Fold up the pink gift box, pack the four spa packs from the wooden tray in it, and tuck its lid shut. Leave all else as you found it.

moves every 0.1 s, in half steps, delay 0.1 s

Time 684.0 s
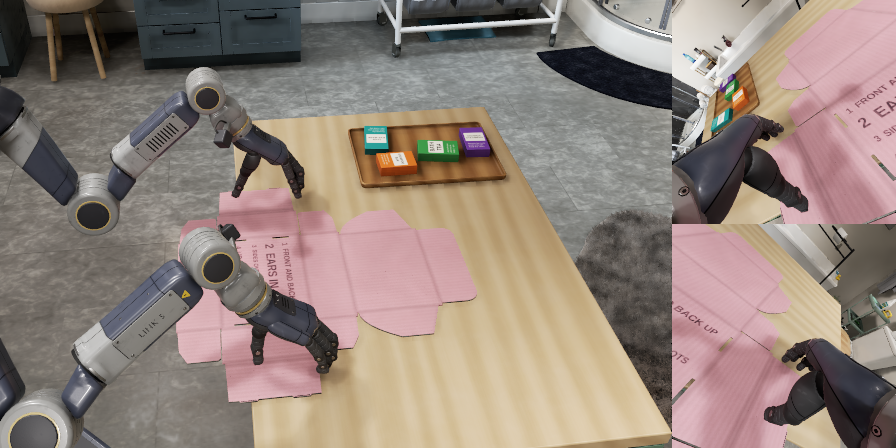C537 R493718457493600499599507514080t515503625i521593626m504603625r488593622l472595606e416703410 L477718563493600499401493486096t515512623i521394624m504394626r487393622l472396602e398715548

R519472489507504507500i500498499m500488500 L496486430501500496500
R523472487512508508500t500503500m500499500r500499500 L494492410501500496500
R524472485514510512500t501519499i500491500m500498500r500499500 L493496397501500496500
R524474485517512514500t500501500i500498500 L493498395502500494500
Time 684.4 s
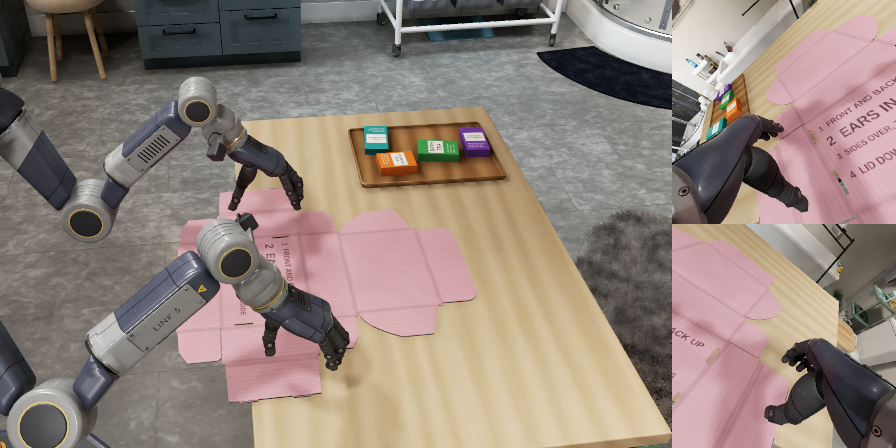C537 R498711454486599508599513509067t515510625i521588625m504596625r488590622l473592608e423696411 L477715544496600499401496486096t515512623i521394624m504394626r487393622l472396602e397715541

R526474486521514516500t500495500i500501500m500494500l500499501 L493500397502500494500
R528476487522514517500 L493502405501500496500
R528476487522514517500m500497500l500499500 L495506413499500497500
R525478488524516518500 L499510421
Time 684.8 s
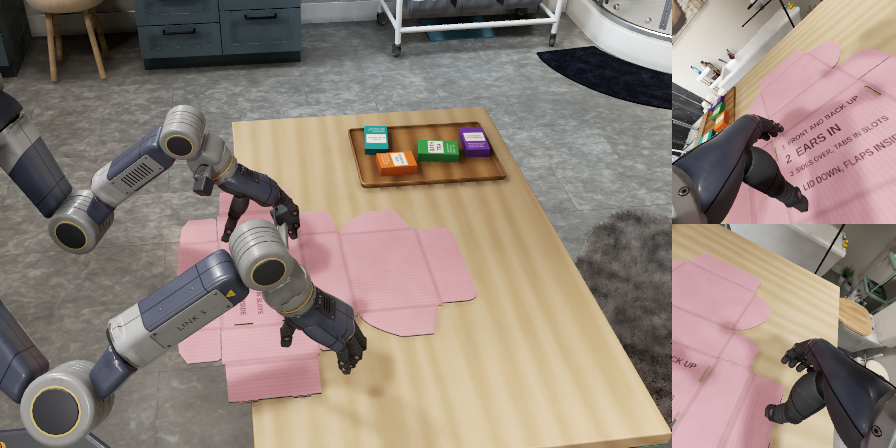C537 R504707452476594523597524503069t515505625i521589625m504590625r488590622l473590609e427691412 L477716525499600500401499486096t515512623i521394624m504394626r487393622l472396602e395716536

R523482491523516520500 L503512430499500497500
R519486493523516520500 L504514436
R516490498522516517500l499504499 L503514445
R512494500522516517500 L501514458
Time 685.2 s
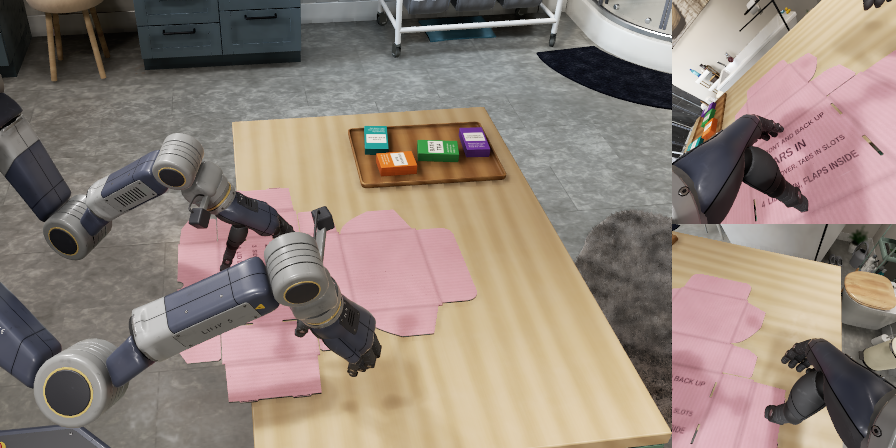C537 R508703451466584543592539497069t515505625i521589625m504590625r488590622l473588610e432684414 L478719509501600500401501486096t515512623i521394624m504394626r487393622l472396602e395715531

R508498503522516517500 L501514472
R505502503521516519500 L501516484
R505504503523516520500 L499514494
R503506507526516519500 L497514501
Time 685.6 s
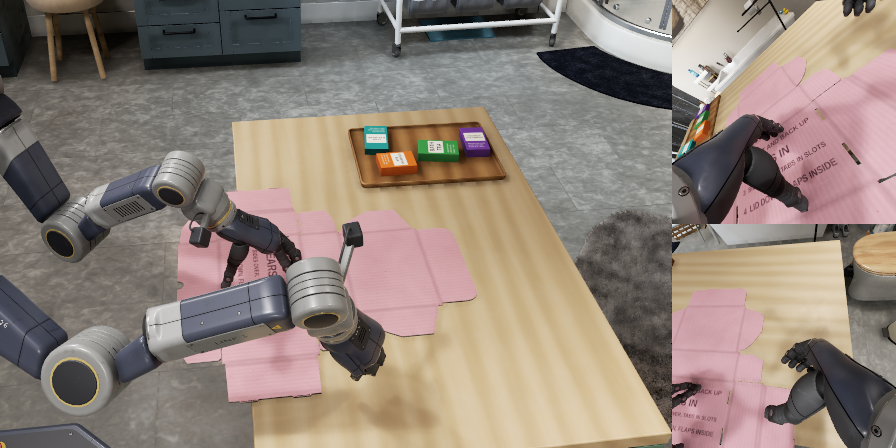C537 R511702452461570560585552494069t515505625i521589625m504590625r488590622l472591608e434681417 L479722503501600500401501486096t515512623i521394624m504394626r487393622l472396602e394715529

R500508507526516519500 L496508502501500496500
R500508507525516521500 L495508504500500493500
R500510507525518521500 L493504503500500488500
R499510509525518521500 L492502504502500482500m500500499
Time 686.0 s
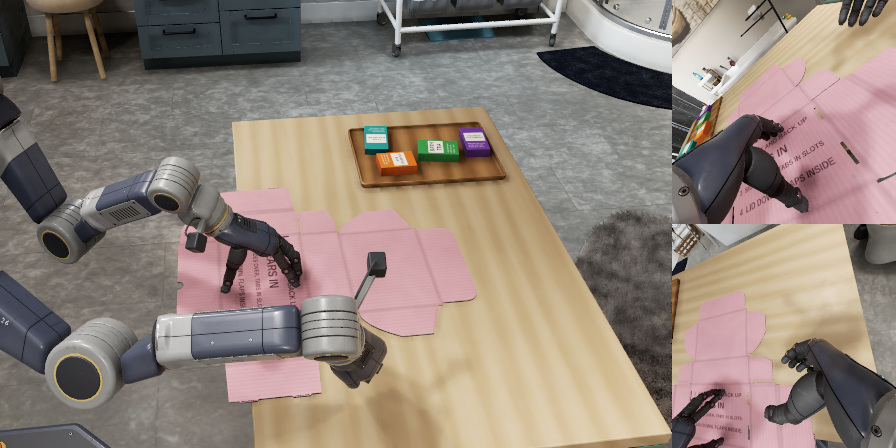C537 R511704453460550577575566496069t515505625i521589625m504590625r488590622l472591608e435680418 L478723503505600500401505486096t515513623i521394624m504394626r487393622l472396602e392717530

R498512511525516521500 L491500503505500474500
R498512513524516518500 L489500502505500470500
R497512515521514516500 L487500501504500469500
R496512517517512514500 L489500502504500469500
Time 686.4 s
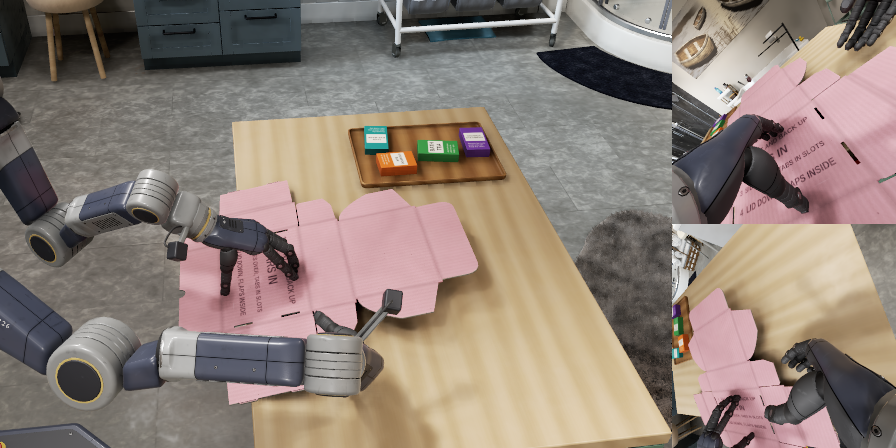C537 R512706456465529589564577500069t515505625i521589625m504590625r488590622l472591608e435682420 L478722503524597503404524486096t515513623i521394624m504394625r487393622l472396602e385721533

R498510518511508509500 L490502501504500472500t500498501m500500501
R498510521506504506500 L490502501504500476500
R497510527503502502500 L492504502502500482500
R494510534 L495504504502500487500
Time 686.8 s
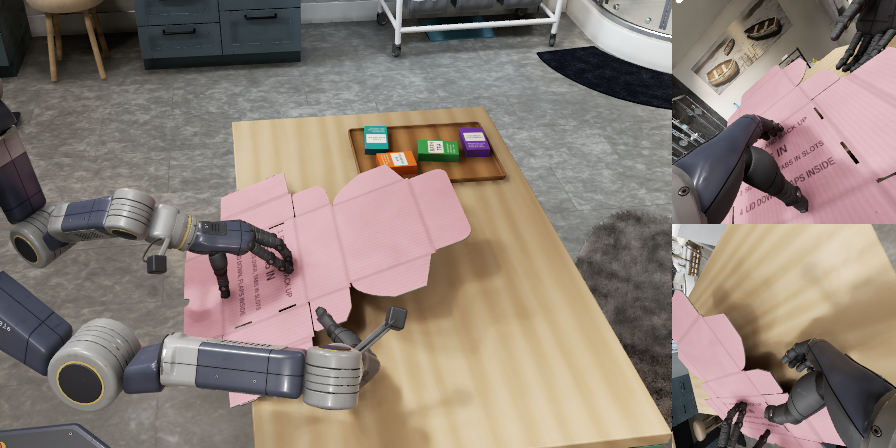C537 R512708460468519593558581503069t515505625i521589625m504590625r488590622l472591608e434684421 L476721503542591505410542487096t515512623i521394624m504393625r487393622l472396602e377725536

R493510541
R490510544e493520510 Lm500501500
R491506547
R493504548
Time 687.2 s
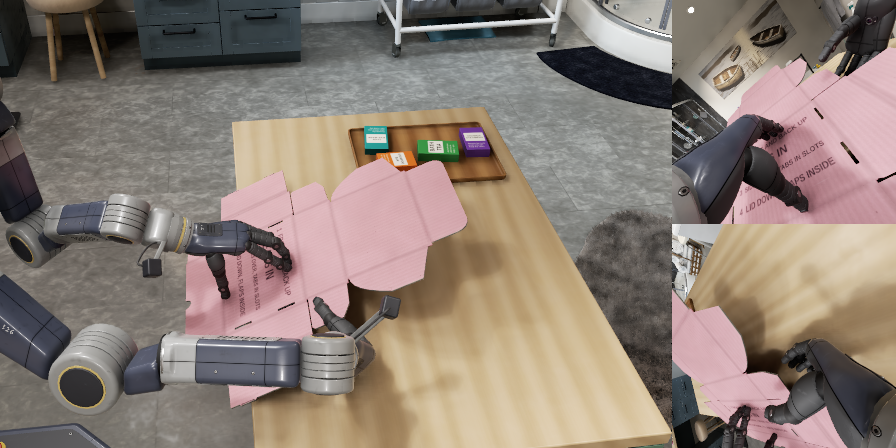C537 R510711470468519593559581503069t515505625i521589625m504590625r488590622l472591608e432690424 L476720503545589506412546487096t515512623i521394624m504393625r487393622l472396602e374726538

R490502551
R492500552
R491498549
R493498548 Lm500502500
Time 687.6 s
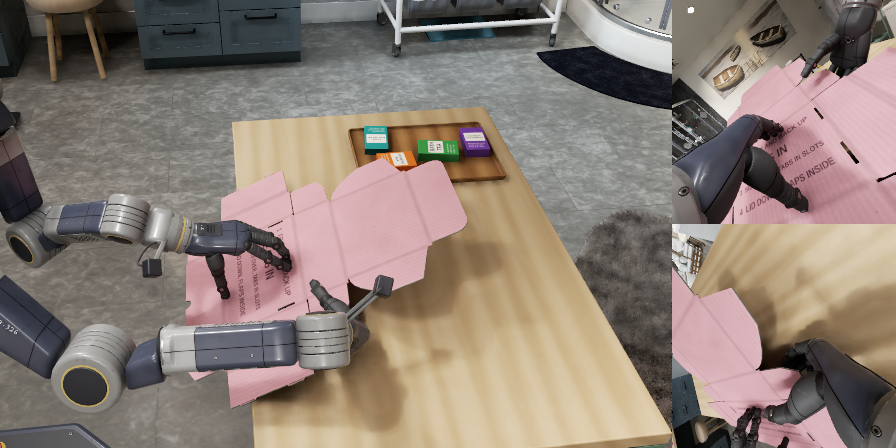C537 R508711481468519593559581503069t515505625i521589625m504590625r488590622l473591609e431694429 L476720503545589506412546487096t515513623i521394624m504393625r487393622l472396602e374726538

R494498542
R494498534
R494498520
hold
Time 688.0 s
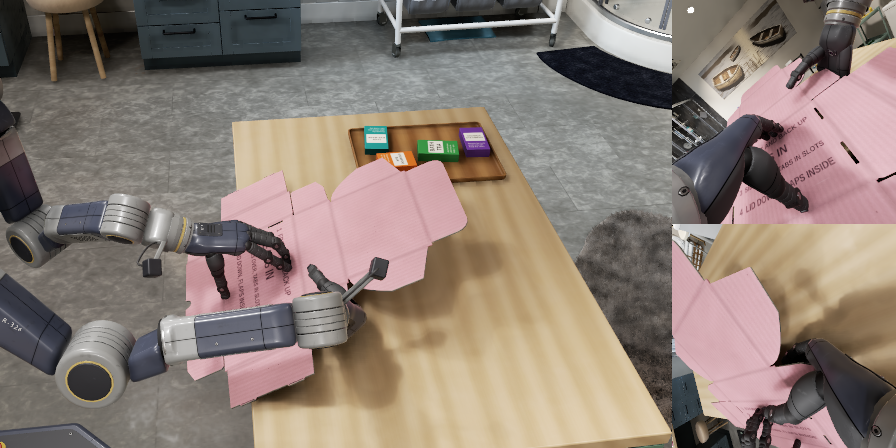C537 R508711488468519593559581503069t515505625i521589625m504590625r488590622l473591608e431695432 L476720503545589506412546487096t515513623i521394624m504394625r487393622l472396602e374726538

hold
R497498501502500501500 L502506504500500507500m500500501
R497498501503498499500 L507508504498500518500t500498501
R497500501504498498500 L508510505498500525500
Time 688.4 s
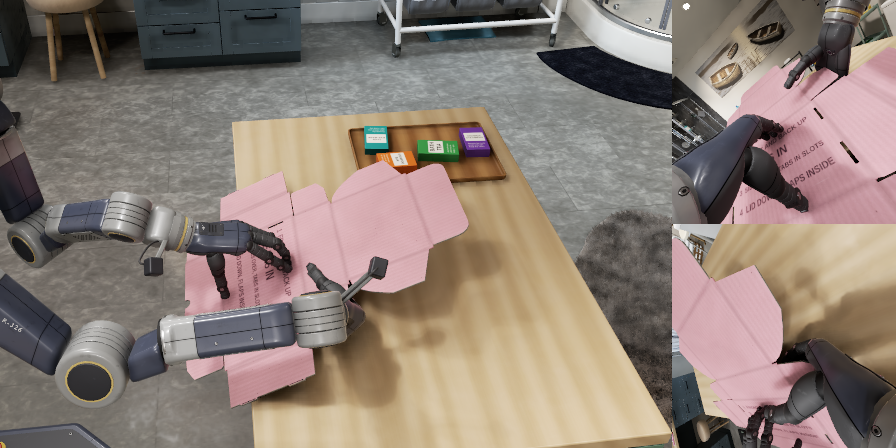C537 R507711488468518593559581505069t515505625i521589625m504590625r488590622l473591608e431695432 L477721503540592505409540487096t515513623i521394624m504394626r487393622l472396602e377725536

R498500499505498496500 L510512507497500529500
R497500498505498496500 L510514507495500533500
R497498498503498495500 L508518505497500534500m500499500
R496498499501496491500 L508520505497500534500t500497501
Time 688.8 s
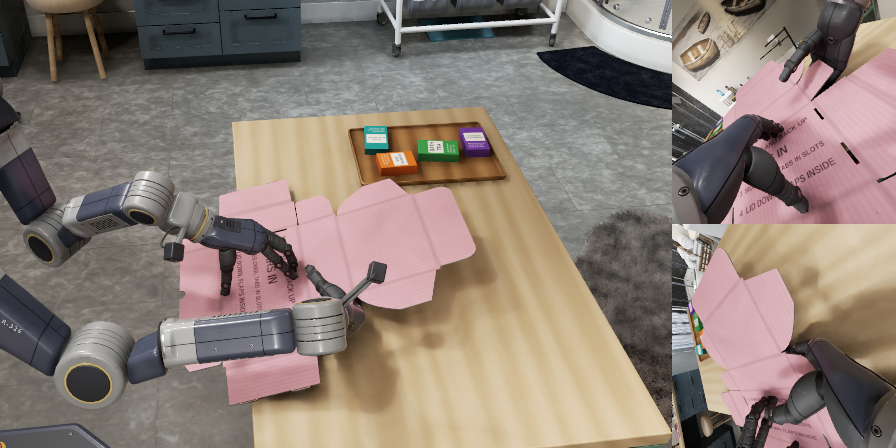C537 R507711487466516593560579508071t515505625i521592625m504590625r488590622l473591609e430696431 L478722503521598502403521486096t515513623i521394624m504395626r487393622l472396602e384721533

R493496500500494486500 L506522506495500533500
R488494500499494480500i501493501 L503522507496500524500
R487492498498492475500i501492501m500497500l498503499 L499520504499500516500m501499500
R484492499495492471500i501491501m500496500
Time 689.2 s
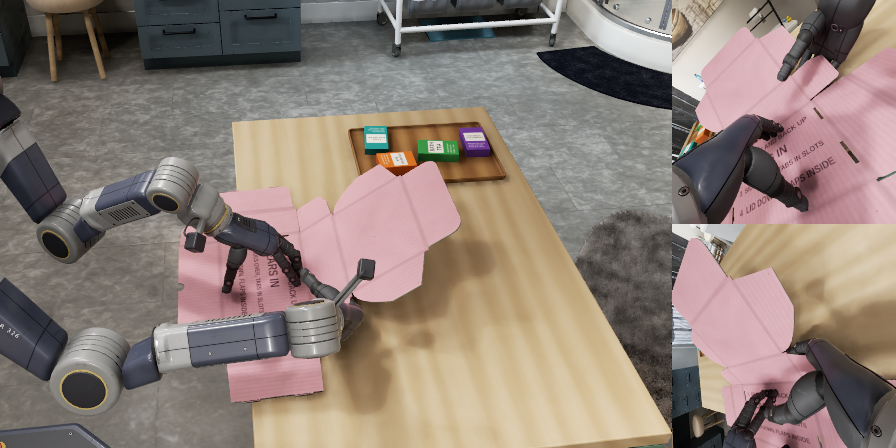C537 R505711487464520591568572511073t515505625i520594625m504592625r487590622l474590609e429698431 L479723503505600500401505486096t515512623i521394624m504394625r487393622l472396602e392717530

R484494499493492467500i501491501m501495500 Lm501499501
R481494500493494467500i501490501l498502499e474526488
R481496500495496468500m501495500l499502499
R482498502495496468500i501490500 Lt500498500
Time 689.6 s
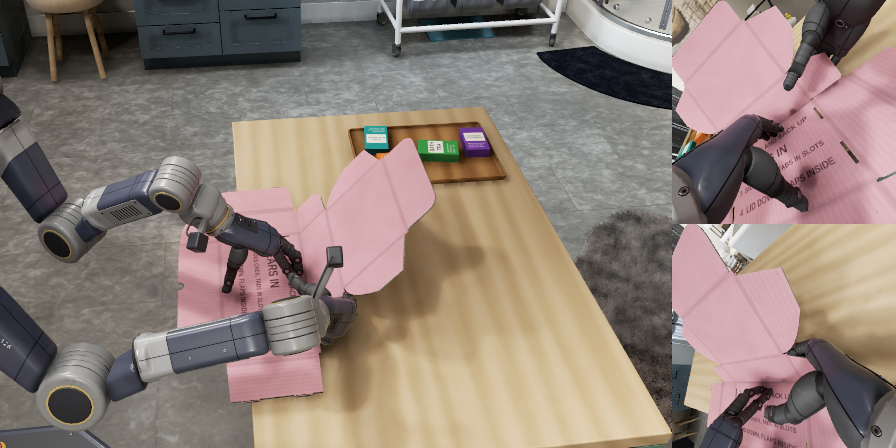C537 R502711486466533588583555512071t515505625i521591625m504590626r488590622l472591609e424704429 L479723503504600500401504486096t515512623i521394624m504394625r487393622l472396602e393716530

R481502504492498468500
R479504503491502466500m500497499l499504499 Lm501499501
R478506505491502466500
R477506506493502467500l499504498 Lt501497501
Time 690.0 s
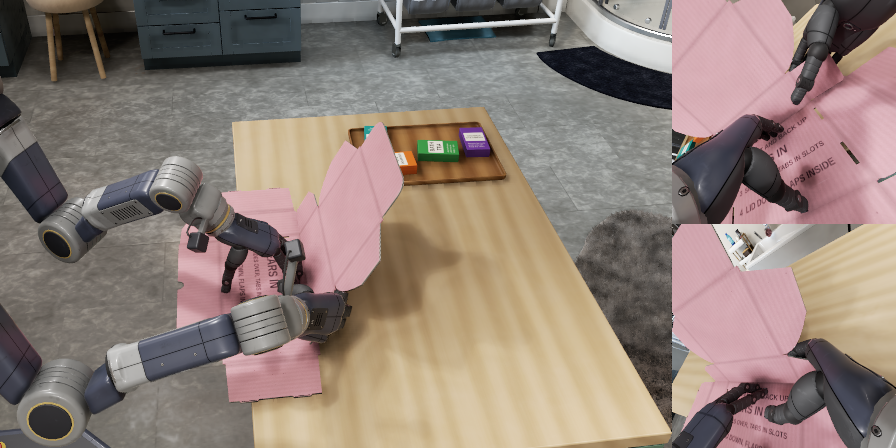C537 R499712486476545586594533509068t515505625i521588625m505588625r488590622l472591609e416711428 L479723503503600500401503486096t515513622i521394624m504394625r487393622l472396602e393716530

R478508507492504468500m499499500l500503499 Lt501497501
R481508507493504474500 Lt501496501m500498501
R484508506494502480500m499500500l500502499
R488506507 Lt501495501
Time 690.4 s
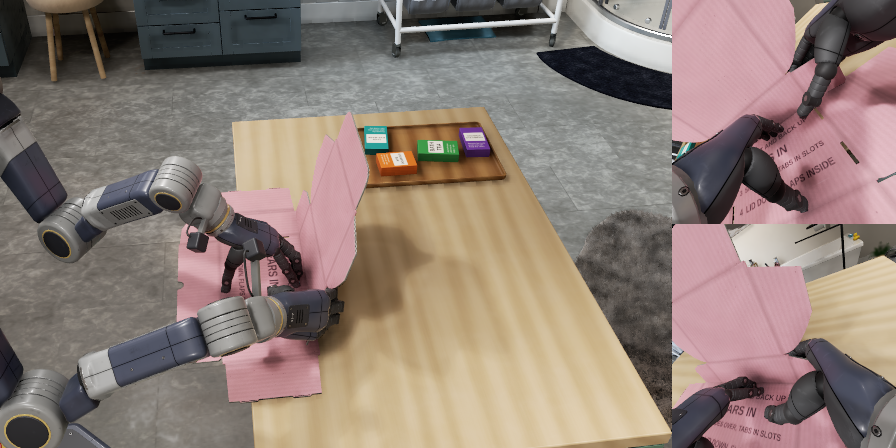C537 R496713486490553584599512505068t515505625i522588625m504587625r488590622l472594607e406718430 L479723503503600500401503486096t515512622i521394624m504394625r487393622l472396602e393716530

Ri500495501 Lt501495502
R496504507498498499500m500501500l501499500 Lt501495502
Lt502494502
Ri499496500l501498501 Lt502494501
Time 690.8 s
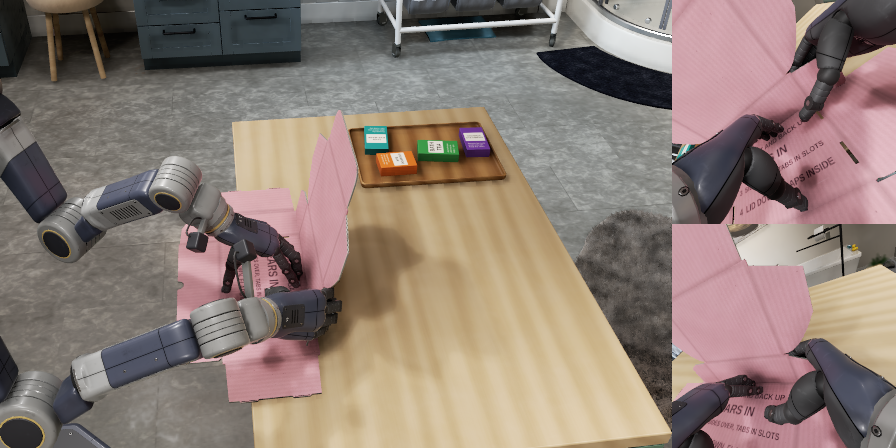C537 R496713486492554584600508505068t515505625i522588626m503588625r488590622l472593607e404719430 L479723503503600500401503486096t515511623i521394624m504394626r487393622l472396602e393716530

Rl499493502
Rl496488503 Lt502495501
Ri500495500l497489503 Lt501496501
Rl499496501 Lt501497500
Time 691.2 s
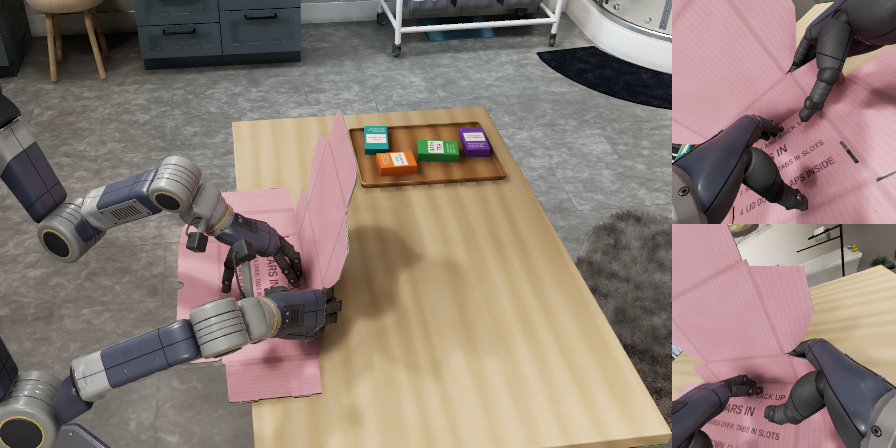C537 R496713486492554584600508505069t515505625i521588625m503588625r488590622l470584610e404719430 L478723503503600500401503486096t515511623i521394624m504393625r487393622l472396602e393716530

Ri500494500l502501500
Rl502503499
Rl501500500
Rl500497501 Lm501499500
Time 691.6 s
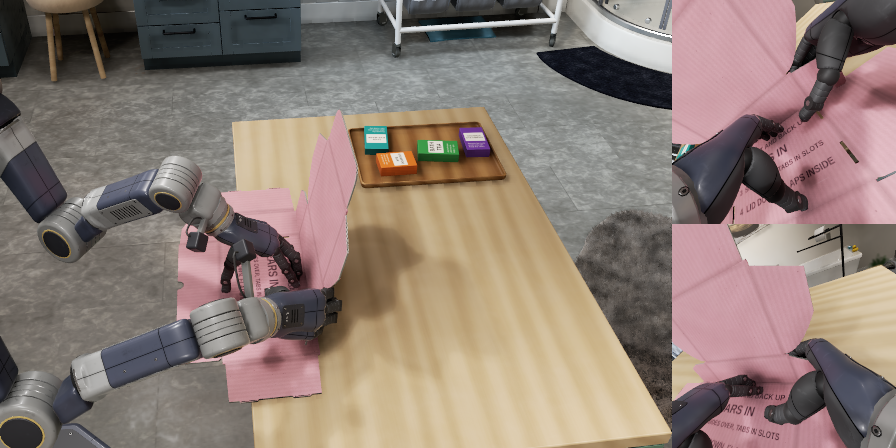C537 R496713486492554584600508505068t515505625i521588625m503588625r488590622l471583610e404719430 L478723503503600500401503486096t515511622i521394624m504393626r487393622l472396602e393716530

Ri500494500l500496501
Rl501497500
Ri500493500l501499500 Lt501497501
Rl501501500
Rl501499500
R496504507
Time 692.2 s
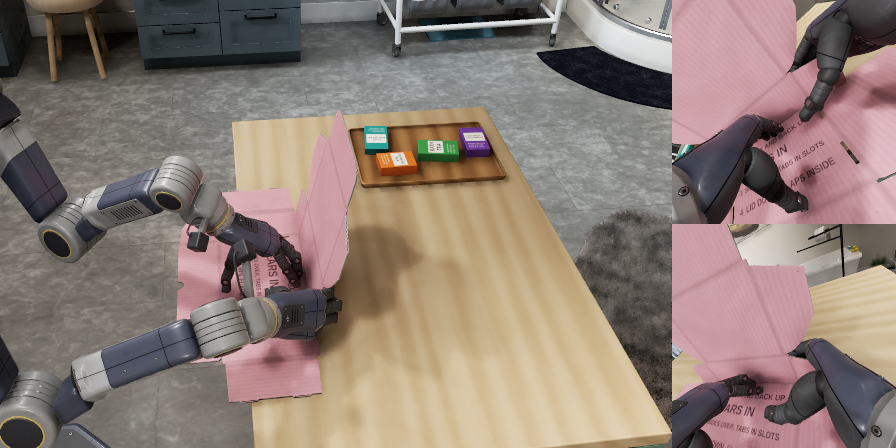C537 R496713486492554584600508505068t515505625i521587625m503588625r488590622l473579611e404719430 L479723503503600500401503486096t515512622i521394624m504394625r487393622l472396602e393716530

Rl501499500 Lm500498501
Ri500493500
Ri500492500l501500500
hold
R496504507499498497500i500495500l501500500
R494508506499498487500i500499500l499500500
R492510504498498477500t500501500i500501500l499500500
R492510502499498468500
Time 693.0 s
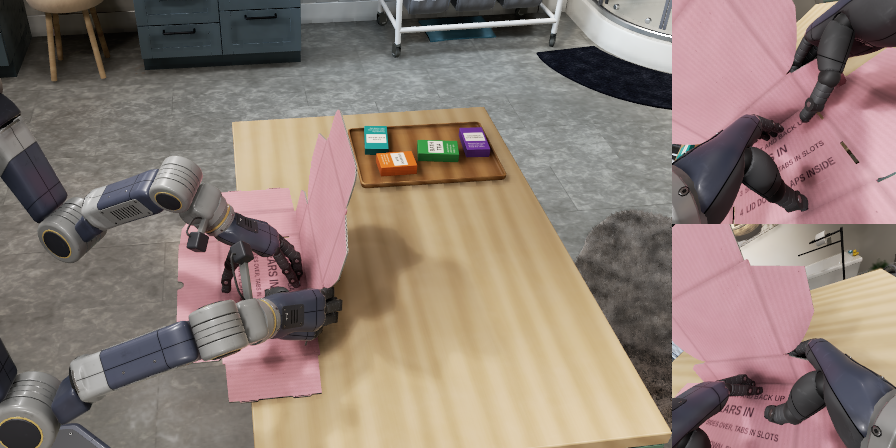C537 R496714486494554584600503505068t515505625i520587625m503588625r488590622l474579611e402720430 L479723503503600500401503486096t515511622i521394624m504394625r487393622l472396602e393716530

R492510502500498464500t500501500 Lm500498500
R493510503498498463500i501498500
R494512501498498463500
R494512501499498468500
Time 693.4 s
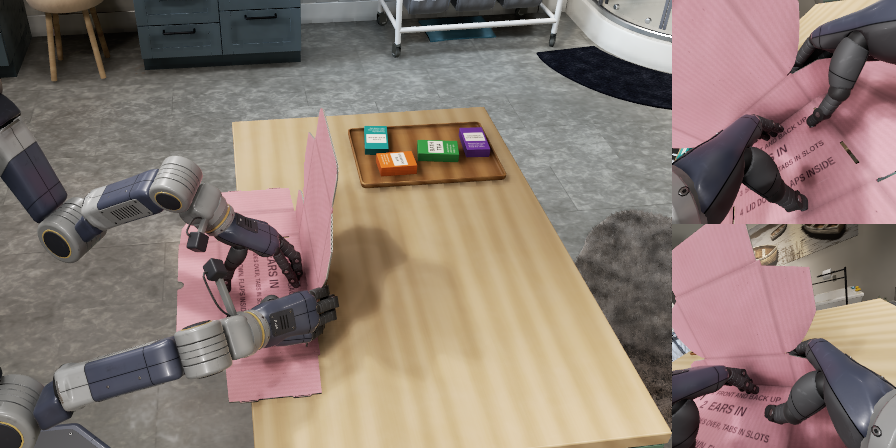C537 R495716486509554584597475506068t515505625i520588625m503588625r488590622l473579611e392724433 L479723503503600500401503486096t515511622i521394624m504394625r487393622l472396602e393716530

R494512501499500476500i502498501
R496514502499500483500
R496516502499498490500 Lm500498501
R497520505499498494500
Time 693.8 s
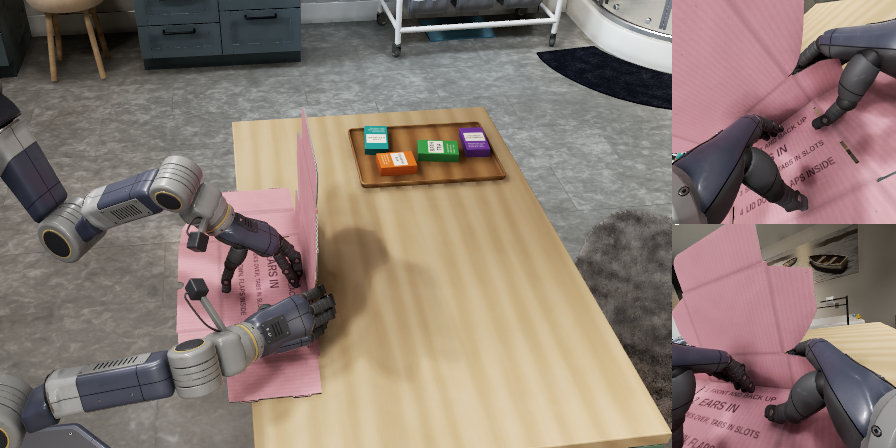C537 R495718485517551584591460506068t515506625i521589625m503588625r488590622l473579611e389726434 L478723503503600500401503486096t515511623i521394624m504394625r487393622l472396602e393716530

R497524505i500496500
R497524505498500499500
R498526506 Lm500498500
Rt496498500i499496500 Lt500497500
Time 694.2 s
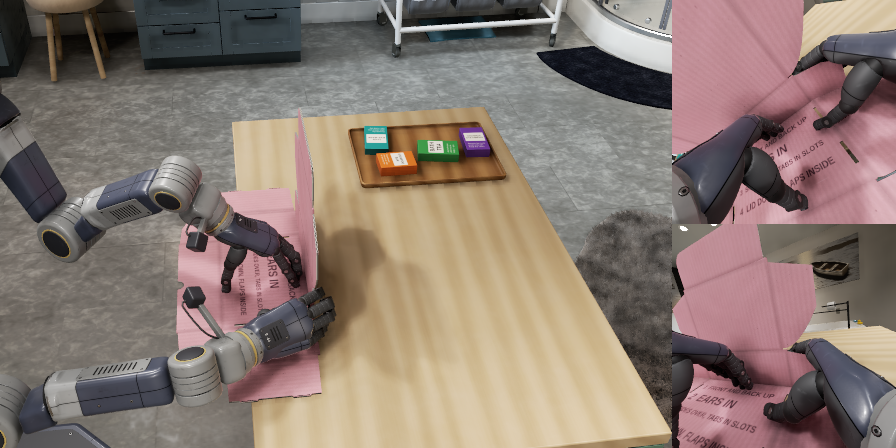C537 R495719485518551584590457507066t519507625i522588625m503588625r488590622l473579611e388726434 L478723503503600500401503486096t515511623i521394624m504393626r487393622l472396602e393716530

Rt494498500 L499518504
Rt493497500i498496500
Rt492497499 Lm500499500
Rt491496499
Rt490496499i498496501
Lm500500501
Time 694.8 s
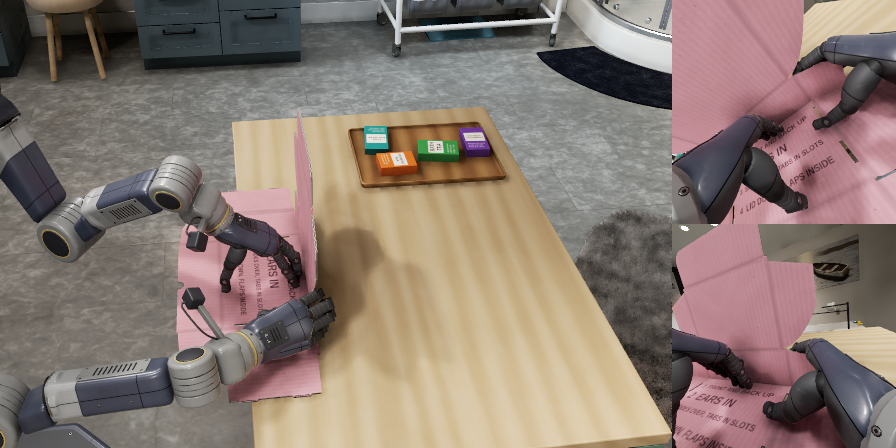C537 R495720485519551584590456507065t520508625i521587625m503588625r488590622l473579611e388726434 L478723503503600500401503486096t515510622i521394624m504392625r487393622l472396602e393716530

Rt489495499
Rt488495499
Rt488495499 Lm500501501
Rt487495499
Rt487495499
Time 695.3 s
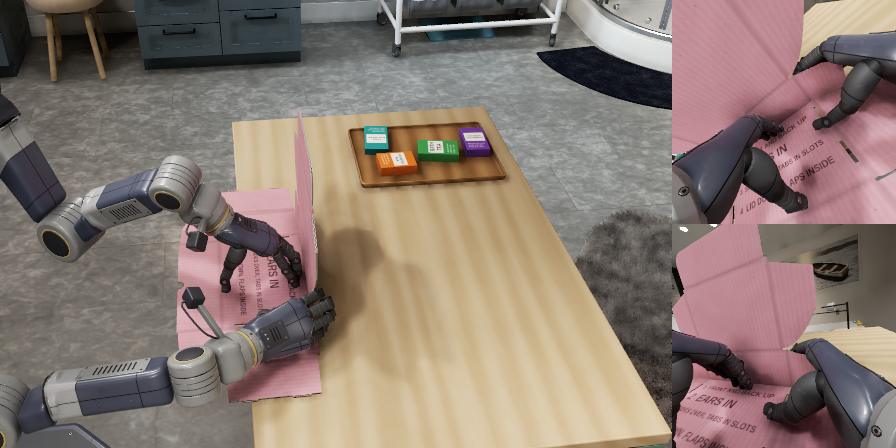C537 R495719485519551584590456506065t518507625i520587625m503588625r488590622l473579611e388726434 L478723503503600500401503486096t516510622i521394624m504393625r487393622l472396602e393716530

Rt486495499
Rt486494499
Rt485494498
Lm499502500
Rt484493498
Rt484493498
Ri500497500
Rt483493498 Lm500502501
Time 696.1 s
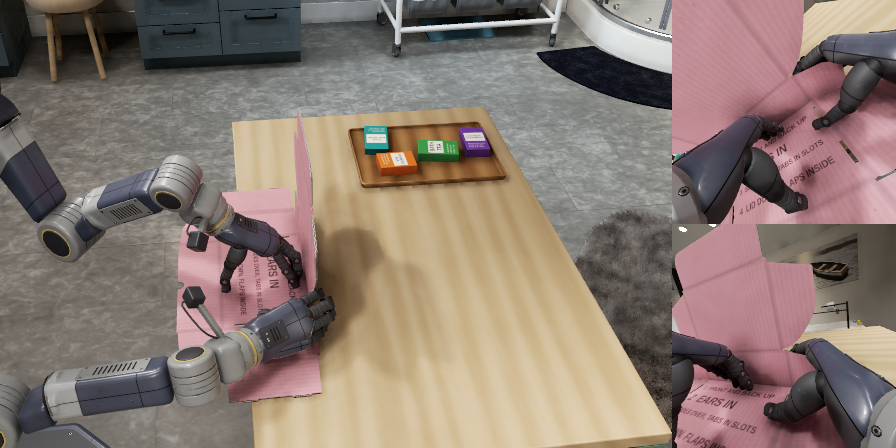C537 R495719485518550584590457506065t518508625i520586625m503588625r488590622l473579611e388726434 L478723503502600500401502487096t516511622i521394624m504393624r487393622l472396602e393716530

Rt483493497
Lm500503502
Rt482492497i500498500
Rt482492497
Rt481492497
hold
Ri500498500 Lm499503501
Rt480491496
Ri500499500
hold
Lm499504501
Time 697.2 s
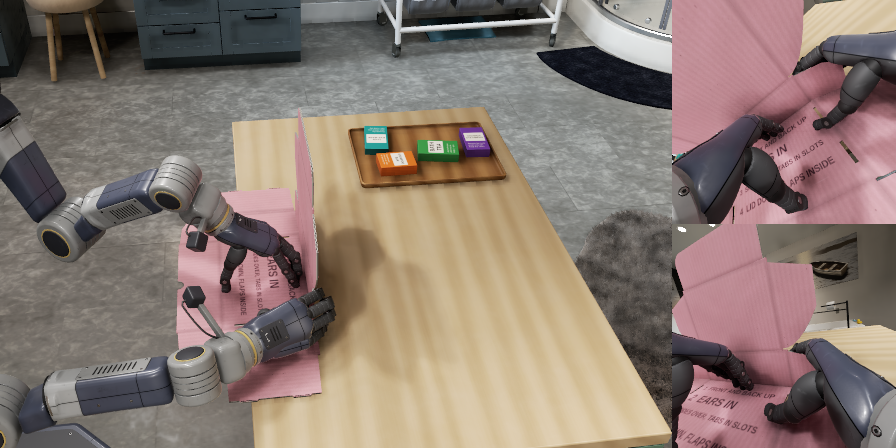C537 R495719485518550585590457506066t517507624i520587625m503588625r488590622l473579611e388726434 L478723503503600500401503487096t515511622i521394624m504393625r487393622l472396602e393716530

Rt480491497 L499518504499498504500
Rt480492497
Lt500497501
Rt479493496i501498501
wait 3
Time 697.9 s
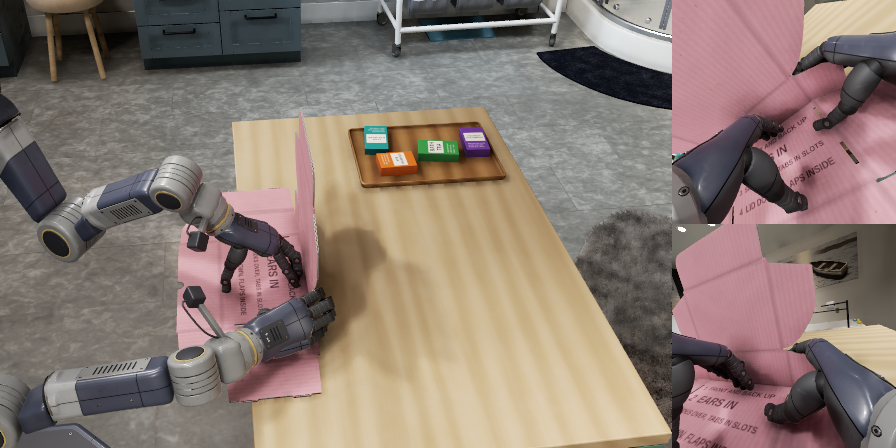C537 R495719485518550585590457506066t517507624i521588625m503588625r488590622l473579611e388726434 L479723503503600500401503486096t515511622i521394624m504394625r487393622l472396602e393716530

Rt479494496
R499526504497498498500i500497500 Lm500504502
Rt479495496
hold
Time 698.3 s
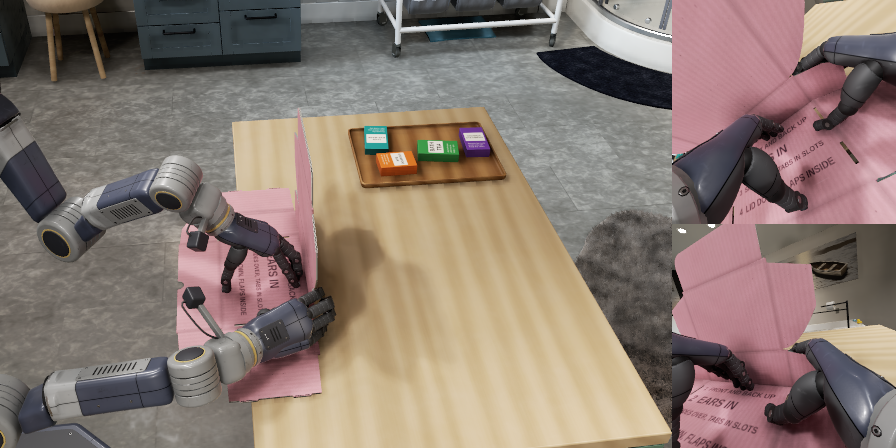C537 R495719485518549585590457506066t516507624i521588625m503588625r488590622l473579611e388726434 L478723503503600500401503486096t515511622i521394624m504393625r487393622l472396602e393716530

Rt479496496i499497500
hold
Rt479497496 Lm499504501
Rt480498497i500497501 Lt500495502i500501500r500501500
R502526504t479499496 L499512504t500483503i500509501m500510500r500509500l500507504
R505526503t479499496 L497502505t500481502i500514501m500512500r500512500l500509505
R507526504 L495492504t500484501i500514501r500512500l501509504
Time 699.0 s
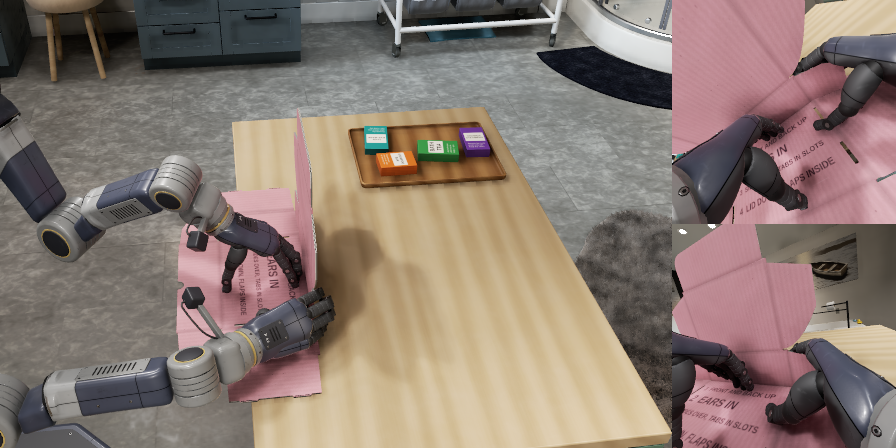C537 R495719485518549585590457506065t516508623i520588625m503588625r488590622l473579611e388726434 L478723503503600500401503486096t515509623i521398625m504394625r488396622l472397603e393716530

R508526505t481499497 L494482501t500488500i500512500m500512500r500512500l501510504
R507526504t482500498 L482476498499502497500t500492500i500511500m500512500r500512500l500508502
Rt483500498i501497500 L467478492500504493500t500496500i500504500m500512500r500510500l500509501
R501526506t484500498 L448480488500508488500t500496500i500504500m500505500r500505500
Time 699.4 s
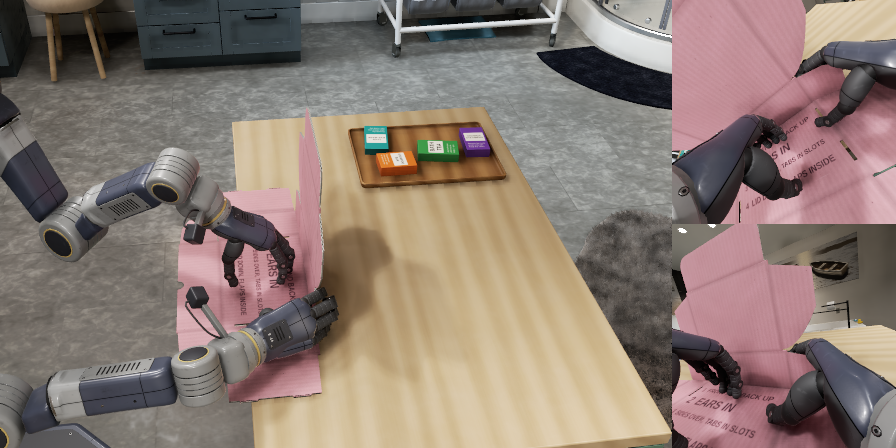C537 R496719485518550585590457506065t515507623i520587626m503588625r488590622l473579611e390726434 L476720503502600500401502486062t515491625i521416625m504412626r488413622l473411609e394715529

Rt483500498 L432482484500512481500t500501500i500501500m500500499r500503500l500503500
Rt484500499i499498500 L422486480502514475500t500487498i500508499m500503499
Rt484501499 L418488480501516472500t500499500i500501500m500503500
Ri499499500 L421492479500516471500t500491499i500505500m500504500
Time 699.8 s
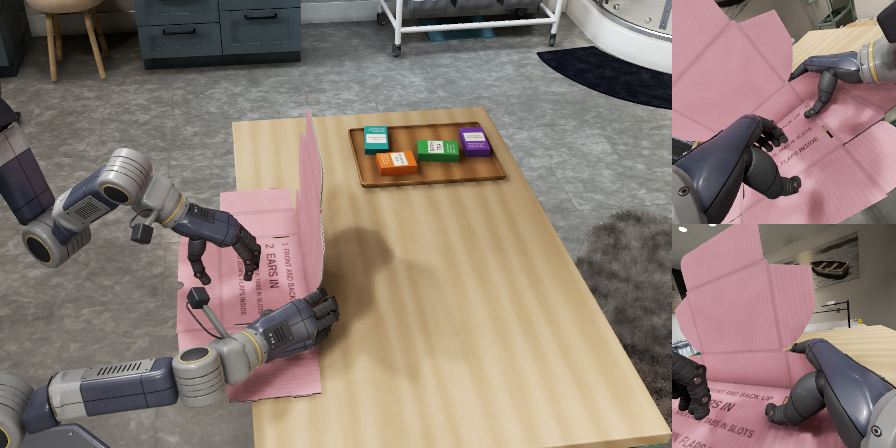C537 R496719485518550585590457507064t516508623i521586625m503588625r488590622l473579611e390725434 L463715499516599500401516494052t515486624i521420625m504417625r488419622l472416609e383722533

L428498482501514469500t500505500i500498500m500501500
L443508484500512471500t500504500i500498500
Ri499499500 L460514488499510473500
Rt484499499 L477522492499504473500
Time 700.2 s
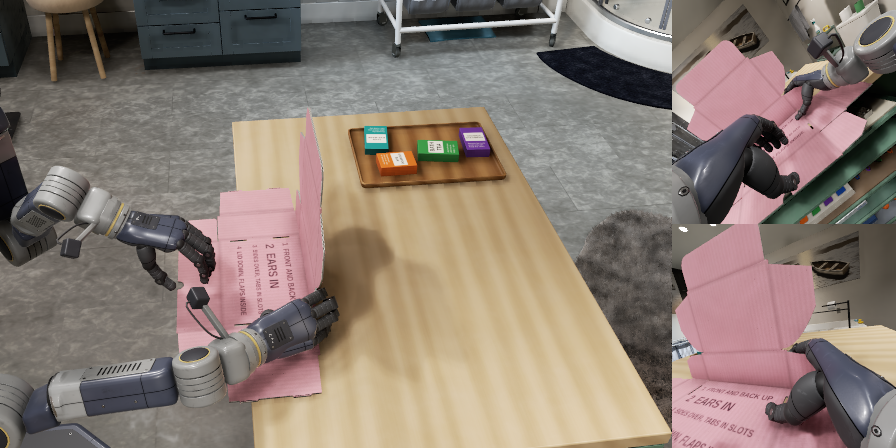C537 R496719485517550585590457507064t516508624i521586625m503588625r488590622l473579611e390725434 L448714495538592497408538505049t515484624i521421625m504420625r488419622l472417609e364728542

L488530492497502472500
L497534493498500475500
Rt484498498 L502534497497500479500
Ri500499500 L511534498499500487500
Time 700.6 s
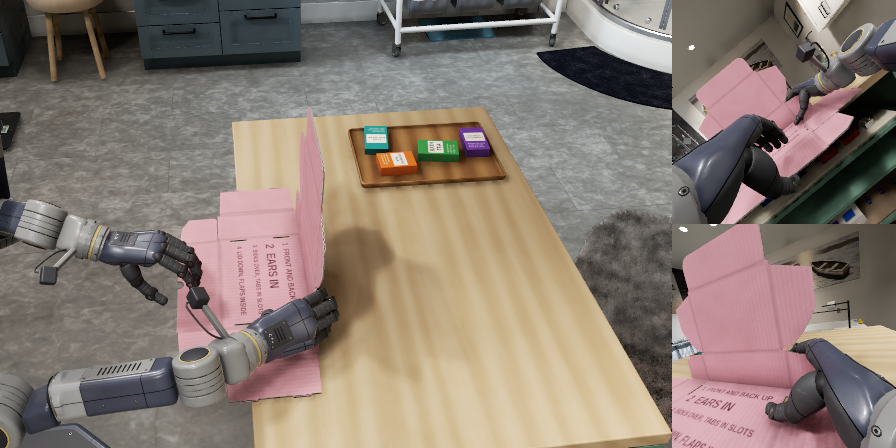C537 R496719485517550585590457507064t516509625i520587625m503588625r488590622l473579611e390725434 L445720492558581495419558506051t515486624i521420625m504420625r488419622l473417609e348728552

Rt484497498 L522534500
L528530501
L531524501
Rt483496498 L523506501
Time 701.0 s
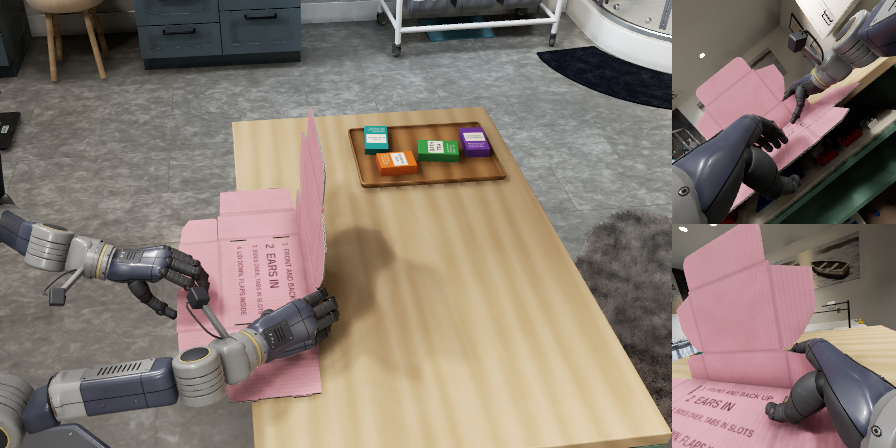C537 R496719485517550585590457507064t516509624i521587625m503588625r488590622l473579611e390725434 L449726492561579495421561506051t515486624i521420625m504420625r488419622l473417609e347728552

L513480502
L506460502499500504500
Rt483495498 L503446502500500507500
L506444502500500507500
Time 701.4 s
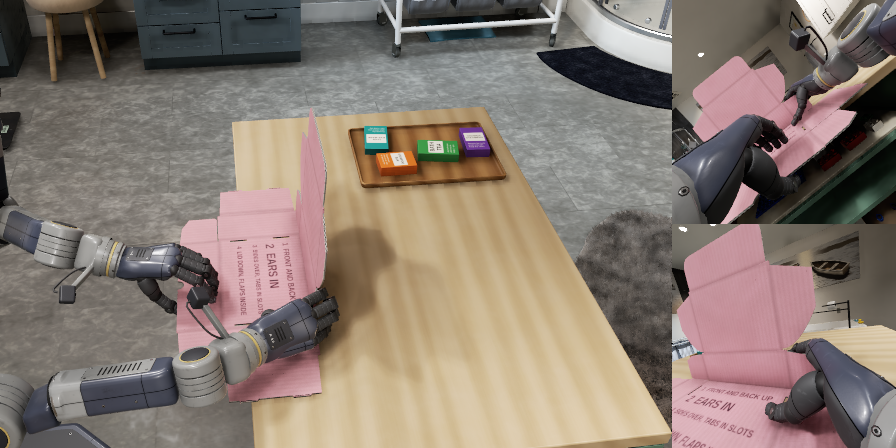C537 R496719485517550585590457507064t516508624i521587625m503588625r488590622l473579611e390725434 L452723492560580495420560506052t515487624i521420625m504420625r488419622l473417609e351729550

L513450502501500506500
Rt482495498 L519456503501500506500
Rt482494498 L525462502500500507500t500494500
L529468503499500509500t500493500
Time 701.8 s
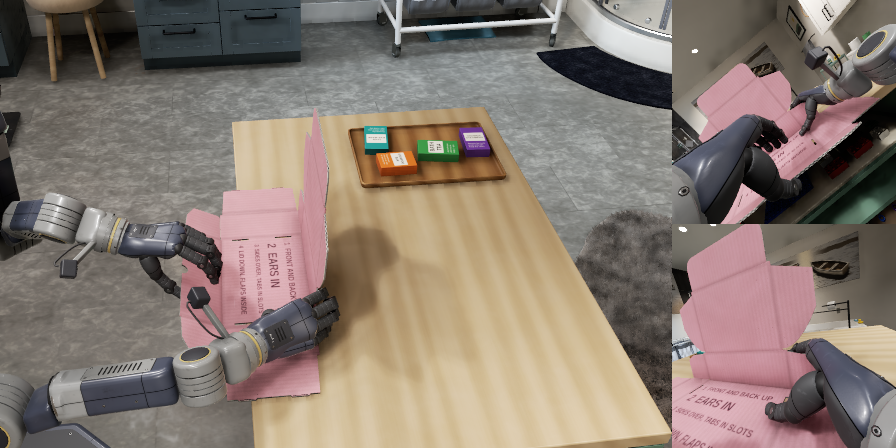C537 R496719485518550585590457507064t516508625i521587625m503588625r488590622l473579611e390725434 L455712493556583496417556506056t515491624i521420625m504420625r488419622l473417609e362728543

L533472505500500512500t501492500
Rt481493497 L536478504501500513500t501491500
L540484505502500516500t502490500
Rt481492497 L542490506501500517500t502489500
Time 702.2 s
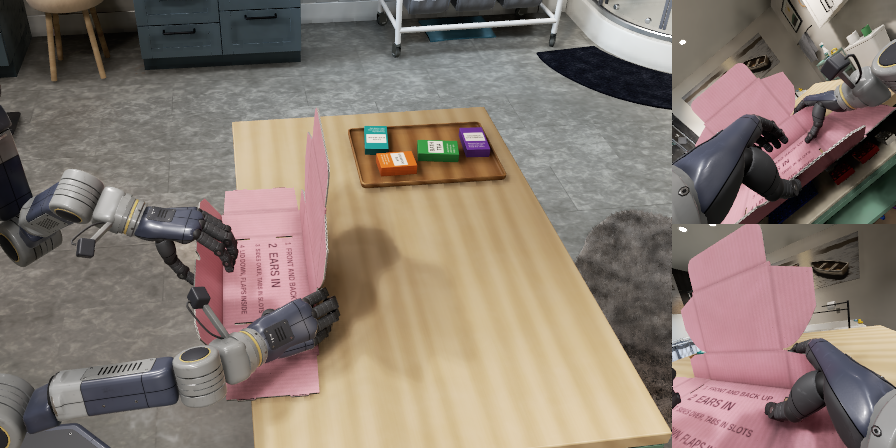C537 R496719485518550585590457506064t516509625i521587625m503588625r488590622l473579611e390725434 L461707493549587496413549506056t514491624i521420625m504420625r488419622l473417609e370727539

Rt481492496 L544494505501498517500t502489500
Rt481491496 L544502505502498518500t502489500
Ri500498501 L544506505502500518500
L543510504501500517500
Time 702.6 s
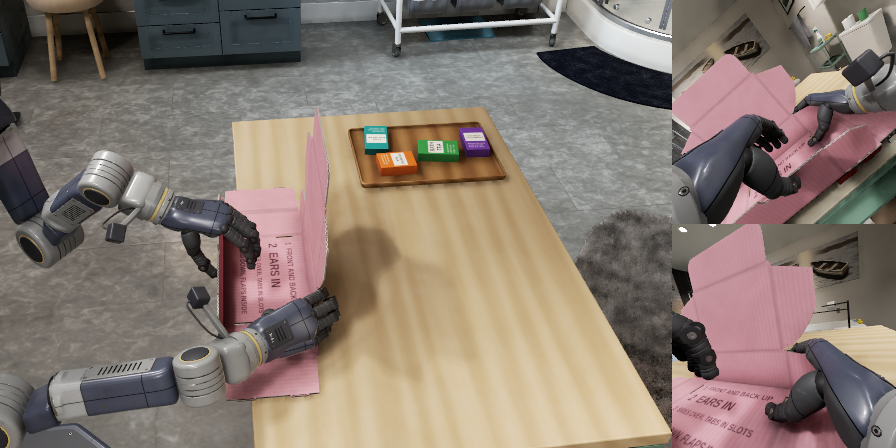C537 R496719485518550585590457506065t516508625i520587625m503588625r488590622l473579611e390725434 L469706494537593497408538506053t515488625i521420625m504420625r488419622l473417609e382722534

L540516505500500514500t501492499
L536520504501500513500t501492499
Ri500497500 L533522505501500513500
Rt481492496 L526518505501498510500
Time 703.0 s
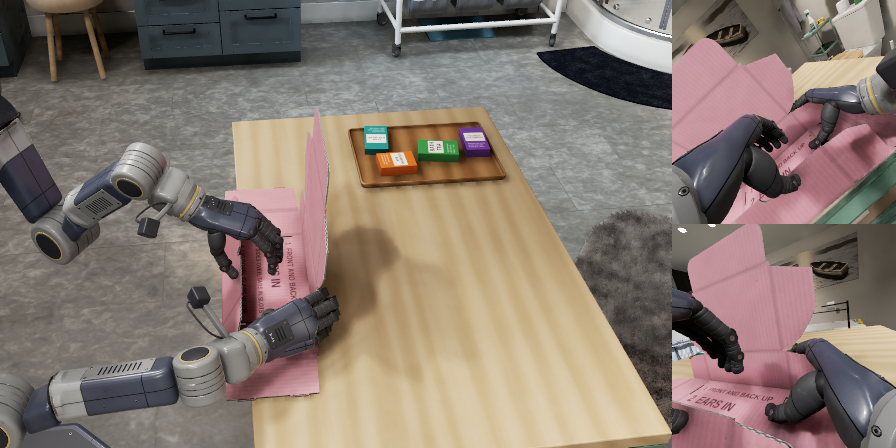C537 R496719485518550585590457506066t516508624i521588626m503588625r488590622l473579611e390725434 L477708495526596497404526507050t515485625i521420625m504420625r488419622l473417609e390718531

L517514504500498507500t500494499
Rt481493497 L506508502501500503500t500495499
Rt481494497 L497504501501500498500
L482496498501500491500t499497499
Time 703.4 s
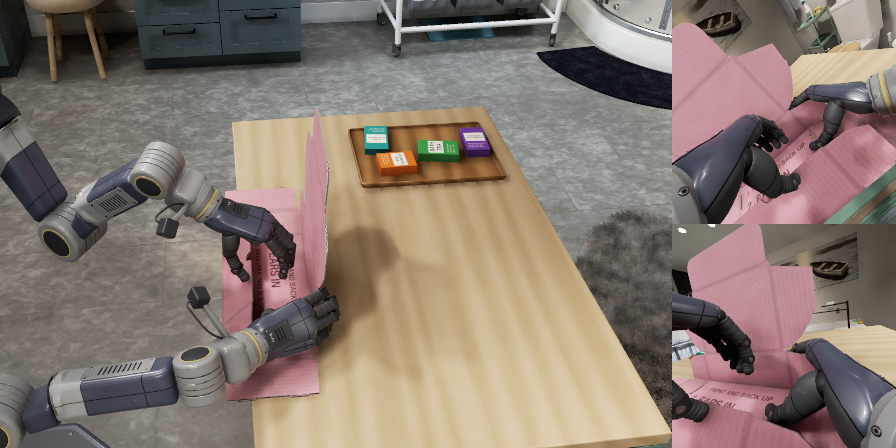C537 R496719485518550585590457506066t516507624i521587625m503588625r488590622l473579611e390725434 L480710496521598498403521507049t516484624i521420625m504420625r488419622l473417609e393716530

Rt481495497 L466486494500500486500t499498500
L454484496499500480500t499499500
L450486503497498479500t500500501
Rt480496497i499497500 L444496516493498481500t500501500
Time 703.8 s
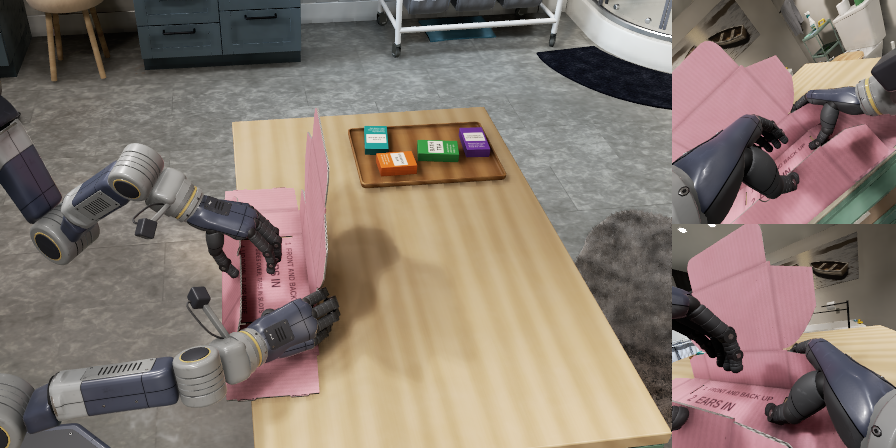C537 R496719485518550585590457506065t516508624i521587625m503588625r488590622l473579611e390725434 L475707495531595497405531507048t515483624i521420625m504420625r488419622l473417609e388720532

L436506532489498483500t500502500
L438510540487496487500
Rt480496497 L445510540489496488500t500502500
Ri500498500 L462508528493498493500t500502500
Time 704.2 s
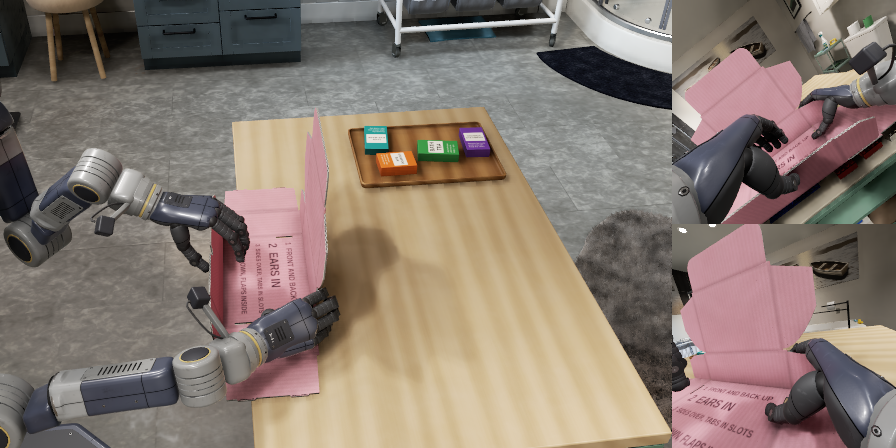C537 R496719485518550585590457506065t516508624i520587625m503588625r488590622l473579611e390725434 L460707501544589491411545502050t515484624i521420625m504420625r488419622l472417609e367728541

Rt481497497 L483504511497500498500
L499502502
hold
hold
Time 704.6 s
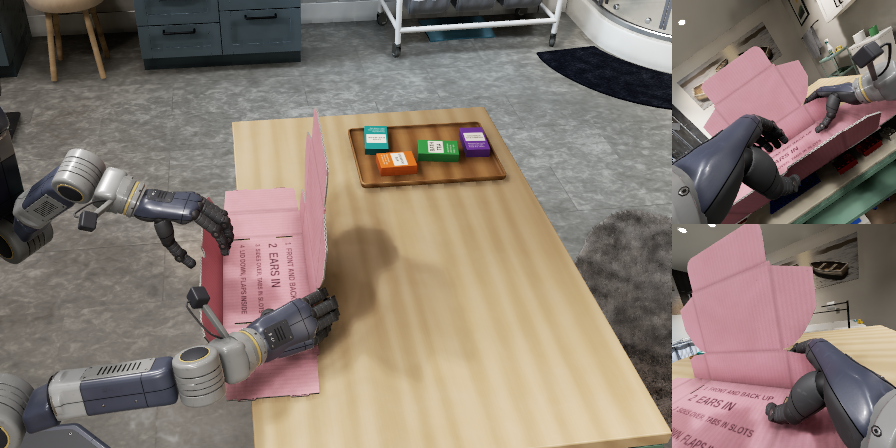C537 R496719485518550585590457506064t516508624i520587625m503588625r488590622l473579611e390725434 L457708503547588489412547500051t515486624i521420625m504420625r488419622l472417609e363728543

hold
hold
Ri501498500 L504504501
Rt481497497
hold
